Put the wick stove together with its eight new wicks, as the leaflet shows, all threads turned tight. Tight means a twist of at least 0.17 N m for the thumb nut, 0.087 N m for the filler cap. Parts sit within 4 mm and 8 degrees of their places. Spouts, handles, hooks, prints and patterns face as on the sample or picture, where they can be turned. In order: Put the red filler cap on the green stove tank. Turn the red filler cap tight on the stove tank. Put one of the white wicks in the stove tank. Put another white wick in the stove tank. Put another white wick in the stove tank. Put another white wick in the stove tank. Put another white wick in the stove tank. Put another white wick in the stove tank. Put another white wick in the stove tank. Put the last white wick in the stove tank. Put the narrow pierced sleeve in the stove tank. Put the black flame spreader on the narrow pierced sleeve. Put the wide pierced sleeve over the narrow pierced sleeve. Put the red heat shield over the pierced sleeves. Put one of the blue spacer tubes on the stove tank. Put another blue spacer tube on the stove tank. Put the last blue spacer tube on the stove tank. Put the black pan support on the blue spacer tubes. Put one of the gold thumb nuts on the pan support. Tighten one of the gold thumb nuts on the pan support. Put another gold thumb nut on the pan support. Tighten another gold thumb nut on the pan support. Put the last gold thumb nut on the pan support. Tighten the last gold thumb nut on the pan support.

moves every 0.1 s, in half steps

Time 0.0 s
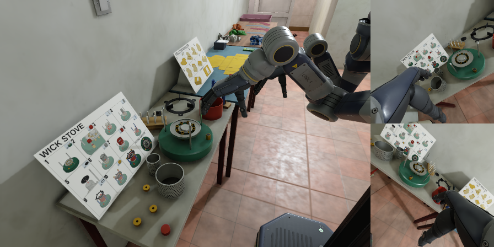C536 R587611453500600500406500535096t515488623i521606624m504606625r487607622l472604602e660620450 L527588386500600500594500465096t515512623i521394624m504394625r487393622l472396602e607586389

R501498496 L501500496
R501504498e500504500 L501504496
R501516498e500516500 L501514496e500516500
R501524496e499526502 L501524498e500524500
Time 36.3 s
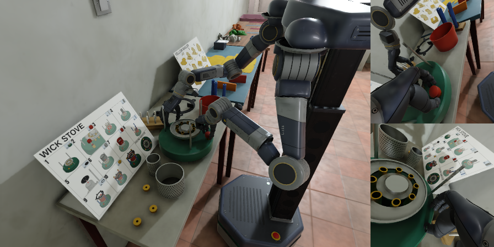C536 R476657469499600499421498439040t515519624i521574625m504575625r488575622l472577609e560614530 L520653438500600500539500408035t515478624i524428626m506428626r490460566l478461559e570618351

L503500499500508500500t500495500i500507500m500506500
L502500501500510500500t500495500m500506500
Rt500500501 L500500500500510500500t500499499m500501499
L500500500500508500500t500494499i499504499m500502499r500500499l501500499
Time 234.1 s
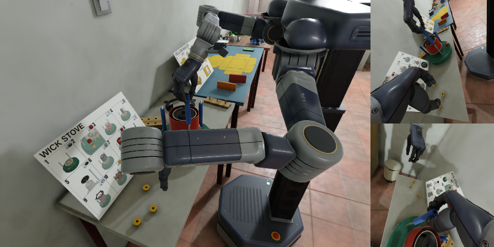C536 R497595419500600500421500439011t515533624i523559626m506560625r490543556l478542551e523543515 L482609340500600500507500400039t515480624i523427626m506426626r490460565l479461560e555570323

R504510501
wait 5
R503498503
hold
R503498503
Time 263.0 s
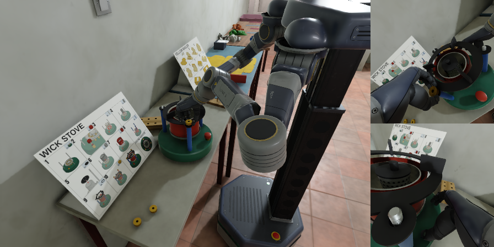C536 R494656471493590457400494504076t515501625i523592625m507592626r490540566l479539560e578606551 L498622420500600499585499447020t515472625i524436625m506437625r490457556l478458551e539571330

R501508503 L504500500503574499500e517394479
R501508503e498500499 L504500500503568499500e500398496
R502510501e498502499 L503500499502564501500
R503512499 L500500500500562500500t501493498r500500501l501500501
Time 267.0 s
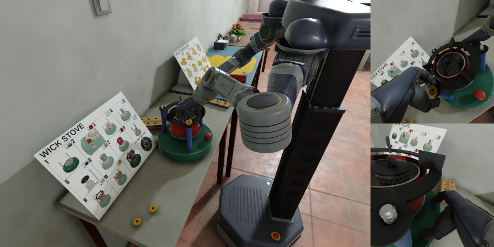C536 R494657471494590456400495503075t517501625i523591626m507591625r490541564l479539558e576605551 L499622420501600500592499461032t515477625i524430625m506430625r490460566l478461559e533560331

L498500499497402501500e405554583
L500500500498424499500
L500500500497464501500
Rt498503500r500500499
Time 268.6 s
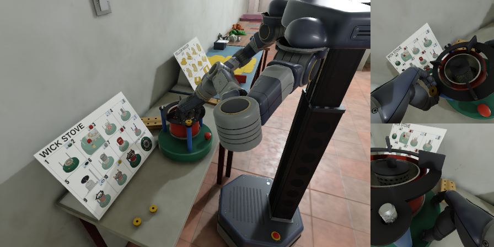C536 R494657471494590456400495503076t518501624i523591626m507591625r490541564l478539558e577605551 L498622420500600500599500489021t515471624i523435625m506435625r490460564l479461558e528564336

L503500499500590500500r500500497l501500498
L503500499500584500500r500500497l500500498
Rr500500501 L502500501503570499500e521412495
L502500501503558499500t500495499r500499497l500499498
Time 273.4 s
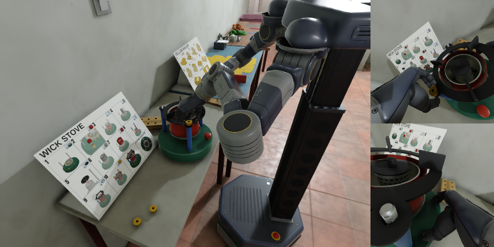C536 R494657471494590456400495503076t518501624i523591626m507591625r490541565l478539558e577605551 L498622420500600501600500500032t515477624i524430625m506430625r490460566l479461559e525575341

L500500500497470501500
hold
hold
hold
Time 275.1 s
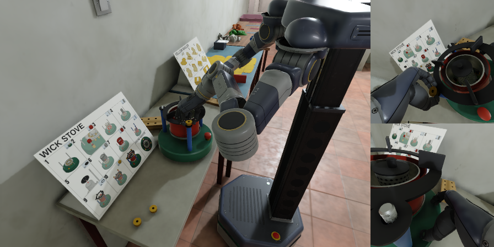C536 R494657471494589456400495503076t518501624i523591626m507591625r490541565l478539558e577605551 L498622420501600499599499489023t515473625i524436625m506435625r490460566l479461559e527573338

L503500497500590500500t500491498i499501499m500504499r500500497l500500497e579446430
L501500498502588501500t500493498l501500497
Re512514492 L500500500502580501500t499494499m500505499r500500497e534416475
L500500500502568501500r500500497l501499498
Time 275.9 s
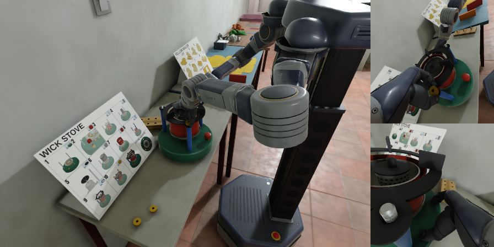C536 R494657471494590456400495503075t518501624i523591626m507592625r490541565l478539558e577605551 L498622420500600500531500405020t516471625i523435625m506435626r490460560l479461554e539554328

L500500500500574500500
L500500500500588500500e453550531
L500498500500598500500m500504498r499499499l500499499
L500498500500600500500e428518557
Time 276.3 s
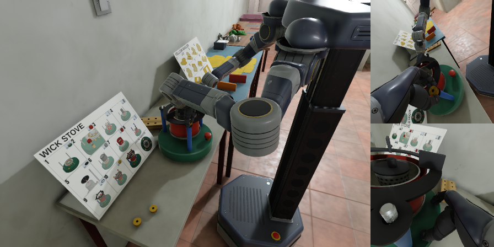C536 R494657471494590456400495503076t518501624i523591626m507591625r490541565l478539558e577605551 L498622420500600500477500403021t516471624i523435625m506435626r490459559l479460553e530564334

L502500501500600500500
L502498501498600499500e429498571
L502498501498600499500e430486578
L502498501498600499500
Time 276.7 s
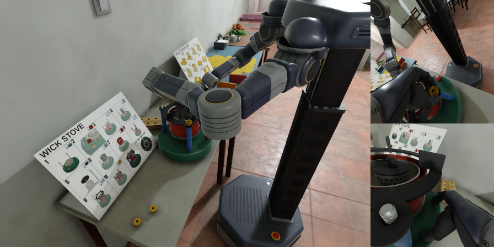C536 R494657471494590456400495503076t518500624i523591626m507591625r490541565l478539558e577605551 L498622420500600501416500445021t516471624i523435625m507435625r490458558l478459552e515563349

L502498501498578499500
L502498501498536499500
L502498501497510501500
hold
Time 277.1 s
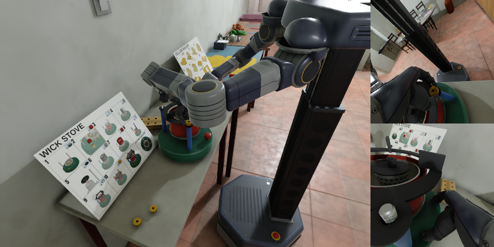C536 R494657471494590456400495503076t517500624i523591626m507591625r490541565l478539558e577606551 L498622420500600500401500486021t516471624i523435625m507435625r490458558l478459552e510563356

hold
L502498501500494500500t499497499i500501500m500502499e501492496
L502498501500488500500t500499500i500499500m500500501e506498491
L502498501500486500500t500501500i500498500m500498500
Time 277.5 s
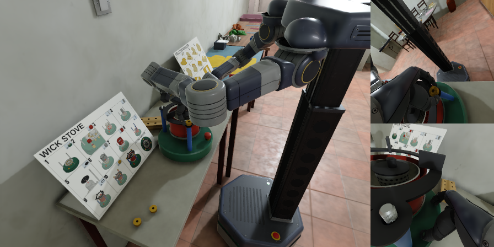C536 R494657471494590456400495503076t517500624i523591626m507591625r490541565l478539558e577605551 L498622420500600500402500482022t516472624i524435625m507435626r490458558l478459552e511562356

L503498499500480500500t500503500i500497500m500497500
L503500499500450500500t500504500i500496500m500496499e526506461
L501500498500418500500i500498500
L500500496500406500500i500499500m500498500r500500501l500500501e558508430
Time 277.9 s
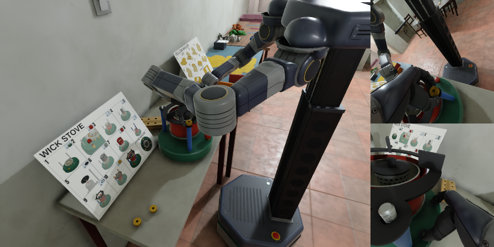C536 R494657471494589456400495503076t518501624i523591626m507591625r490541565l478539558e577605551 L498622420500600500411500455029t516475624i524432625m507431625r490458558l478459552e517564347

L501500498500402500500t499501500i500499500r500501504e563498433
L501500498500402500500r500501504l501502505
L501498498500402500500r500500504e570486442
L502500501500404500500r500499503l500500503
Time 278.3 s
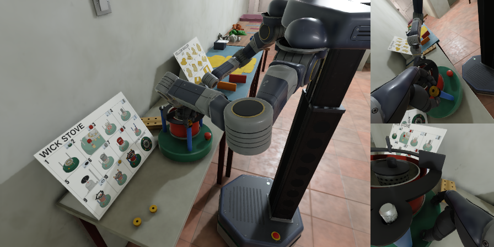C536 R494657471494590456400495503076t518501624i523591626m507591625r490541565l478539558e577605551 L498622420500600499475499403031t515476624i524430625m507430625r490459562l479461556e531563333

L502500501501408503500r500500502l500500503e551450464
L500498500502422501500r500500502l500500502e531424482
L500498500502436501500
L500500500500444500500r500500501l500500501
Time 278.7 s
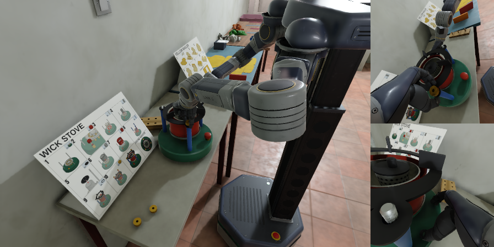C536 R494657471494590456400495503076t518501624i523591626m507592625r490541565l478539558e577606551 L498622420500600500535500406031t515477624i524430625m507430625r490459565l478461559e539548329

L502500501500446500500r500501501e501472503
L502500501500444500500e499514497
L500500500500442500500l501500500
L498500499500438500500
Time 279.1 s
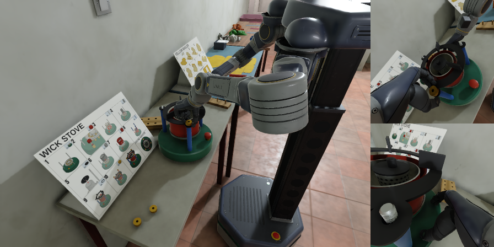C536 R494657471494590456400495503076t518501624i523591626m507591625r490541565l478539558e577605551 L499622420500600499570499429031t515477624i524430625m507430625r490460566l478461559e538548329

L497500501500426500500
L497498501500414500500
L498498499499406502500e419560563
L500500500499404502500
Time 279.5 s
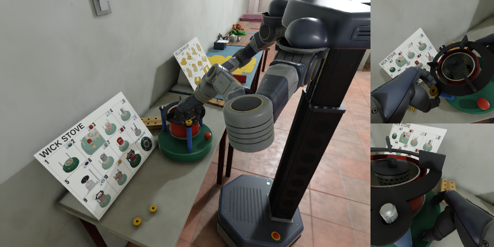C536 R494657471494590456400495503076t518501624i523591626m507591625r490541565l478539558e577605551 L498622420501600500597499475031t515477624i524430625m507430625r490460566l479461559e527563336

L500500500499434502500e437534567
L500500500498474499500
hold
hold
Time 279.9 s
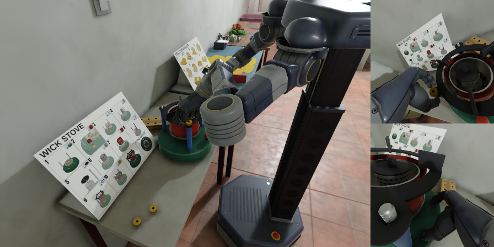C536 R494657471494590456400495503076t518501624i523591626m507591625r490541565l478539558e577606551 L498622420500600500599500514031t515477624i524430625m507430625r490460566l479461559e519567345

hold
hold
L502500501500504500500t500495500i500504500m500505500
L503500499500508500500
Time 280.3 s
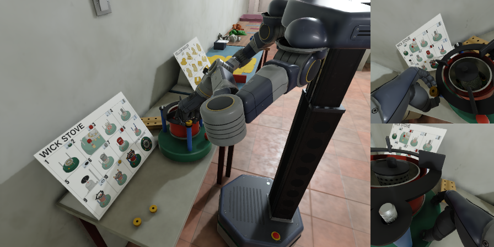C536 R494657471494590456400495503076t518501624i523591626m507591625r490541565l478539558e577605551 L498622420500600500599500511027t515474624i524432625m507433625r490460566l479461559e519567345

L501500498500510500500t500495500i500504500m500505500
L501500498500508500500t500495500i500504500m500504500
L501500498500508500500t500499500i500499500m500501500
L501500498500516500500t500495499i500501500m499502499r500500499l500500499
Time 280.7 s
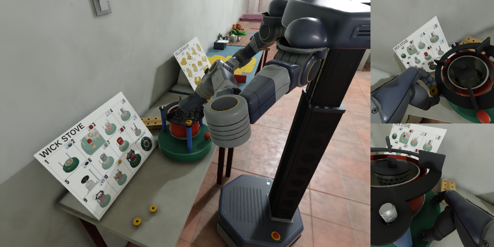C536 R494657471494590456400495503076t518501624i523591626m507591625r490541565l478539558e577605551 L498622420500600500600500504023t516472625i524434625m507435626r490460566l479461559e521566343

L500500500500548500500t500493497i500502499m499503498r500500497l500500497e544474453
L500500500500580500500t499493498e572448432
L501500498500590500500t499492498i500503499m500504499r500500497l501500497
L501500498502588501500r500500497e564430459
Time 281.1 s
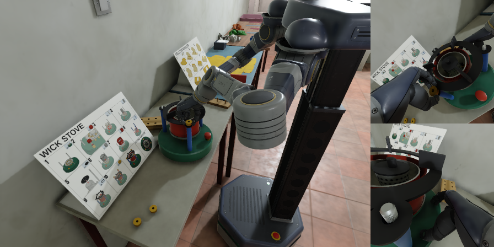C536 R494657471494590456400495503075t518501624i523591626m507592625r490541565l478539558e577606551 L498622420501600499590499456021t516471624i524435625m506435625r490460563l479461556e533557331

L501500498503576499500i499503500l501499498
L500500500503562499500r500500497l500500498e514418501
L498500499502552501500e503448508
L498498499502550501500r500499498l500499498e505494498
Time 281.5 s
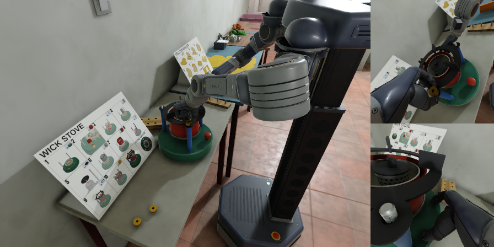C536 R494657471494590456400495503076t518501624i523591626m507591625r490541565l478539558e577605551 L498622420500600499553499415020t515471624i523436625m506435625r490460559l479460554e538542330

L498500499500554500500e505544487
L498500499500558500500
L498500499502562501500r500499499
L500500500500574500500
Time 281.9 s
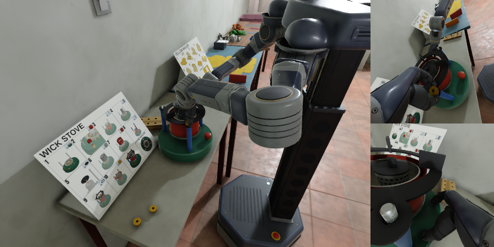C536 R494657471494590456400495503075t518501624i523591626m507592625r490541565l478539558e577606551 L498622420500600500510500401020t516471624i523436625m506435625r490459558l479459552e538554328

L500500500500588500500e451550532
L499500502500596500500
L499500502500600500500e428520557
L500500500498600499500
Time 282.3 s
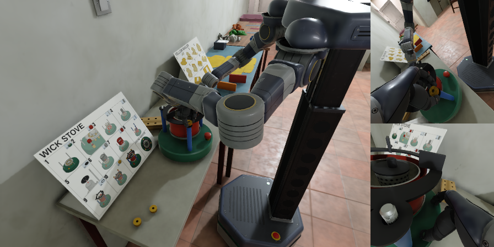C536 R494657471494590456400495503076t518501624i523591626m507591625r490541565l478539558e577605551 L498622420500600501441500419020t516471624i523436625m506436625r490459558l479459552e526562337

L502498501498600499500e427500575
L502500501498600499500
L502500501498600499500e441490580
L502498501498574499500
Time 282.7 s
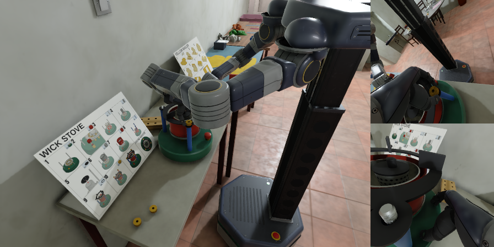C536 R494657471494590456400495503076t518500624i523591626m507591625r490541565l478539558e577605551 L498622420500600501402500479021t516471624i523436625m506436625r490459558l479459552e512561353

L502498501498534499500
hold
Lt498493498r500499499
hold
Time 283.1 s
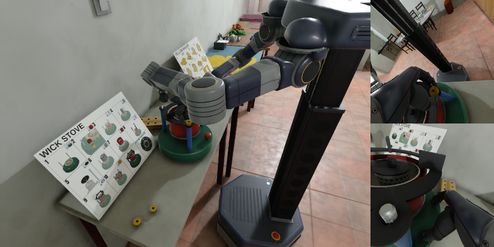C536 R494657471494590456400495503076t518500624i523591626m507591625r490541565l478539558e577606551 L498622420500600500401500487021t516472624i523436625m506436625r490458557l479459552e510561357

L502498501499496502500t499497499i500501499m500502499
L502498501499490502500t501500500i500499500m500499500r500501501
L502500501500488500500t501501500i500498500m500498500
L502500501500486500500t500502500i500497500m500497500
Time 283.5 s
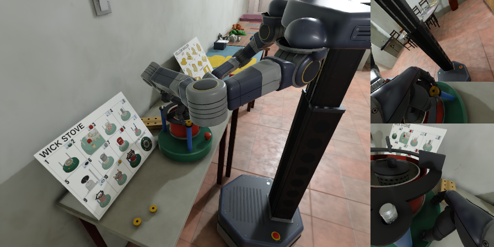C536 R494657471494590456400495503076t518501624i523591626m507591625r490541565l478539558e577606551 L498622420500600500402500480024t516473624i524435625m506434625r490459558l479459552e511562355

L501500498500464500500t500503500i500496500m500496500e517502474
L501500498500430500500t500503500i500496500m500496500
L501500496500408500500r500500501l500501501e552504433
L501500496500402500500t499501500r500502503l500500503
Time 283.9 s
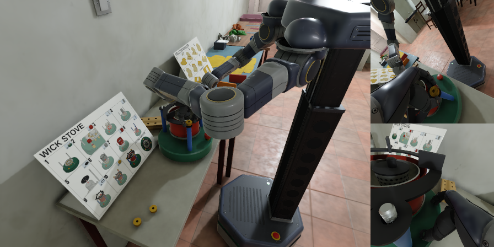C536 R494657471494590456400495503076t518501624i523591626m507591625r490541565l478539558e577606551 L498622420500600499428499431031t516476624i524430625m506430625r490459559l479460553e518562345

L501498498500402500500r500502503l500501503e567498434
L500498500502402501500r500500505e568484441
L500500500502402501500l500500502
L503500499500404500500r500499503l500500502e556458462
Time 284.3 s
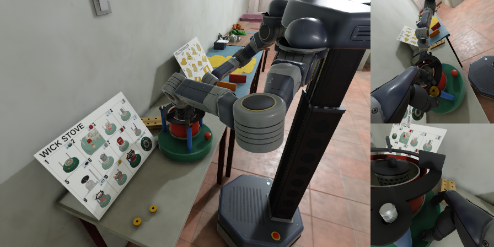C536 R494657471494590456400495503076t518501624i523591626m507591625r490541565l478539558e577606551 L498622420500600500486500401032t515477624i524430625m506430625r490460564l478460556e533559331

L502500501500416500500r500500502e537438478
L500500500502434501500l500500502e516420498
L500500500502444501500
L500498500500448500500e501450509
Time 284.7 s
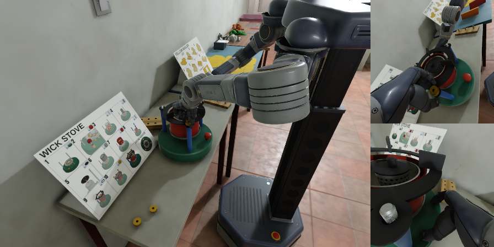C536 R494657471494590456400495503076t518501624i523591626m507591625r490541565l478539558e577605551 L498622419500600499544500410032t515477624i524430625m506430625r490460565l478460559e538543330

L504500501501448498500l501501501e503506497
L502500501500446500500e503558488
L500500500500446500500e504598484
L498500499500440500500
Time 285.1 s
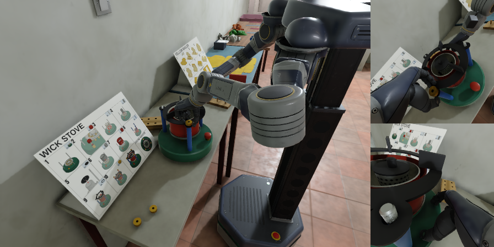C536 R494657471494590456400495503076t518501624i523591626m507591625r490541565l478539558e577605551 L499622420501600500576499435032t515477624i524430625m506430625r491460566l479461559e539553328

L498500499499426502500
L497498501499412502500
L497498501500404500500
L498500499498408499500e408536586
